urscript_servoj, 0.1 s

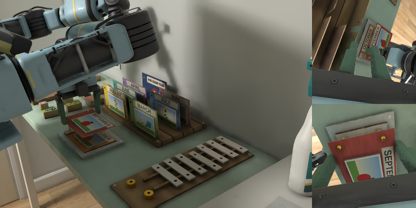R joints 131 4 -103 106 -84 75 10, 378 57 850, 1 1 -100, 100 2 1, 103. L joints 121 28 -76 74 124 -91 157, 549 80 993, -32 -55 -77, -87 -16 47, 24. Torso joints 348. Base. Camera 40 -853 1278, 52 76 -39, 81 -58 -5
servoj([2.2924, 0.0624, -1.7967, 1.8564, -1.4650, 1.3064, 0.1752]) # right
rq_move(16) # right
servoj([2.1111, 0.4969, -1.3283, 1.2840, 2.1625, -1.5856, 2.7421]) # left
rq_move(200) # left
set_torso([0.348])
set_base([0.000, 0.000, 0.0000])

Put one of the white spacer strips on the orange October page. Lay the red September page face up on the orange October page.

servoj([2.2987, 0.0586, -1.7956, 1.8601, -1.4622, 1.3137, 0.1819]) # right
rq_move(29) # right
servoj([2.1116, 0.4973, -1.3281, 1.2849, 2.1626, -1.5859, 2.7430]) # left
set_base([0.000, 0.000, 0.0001])
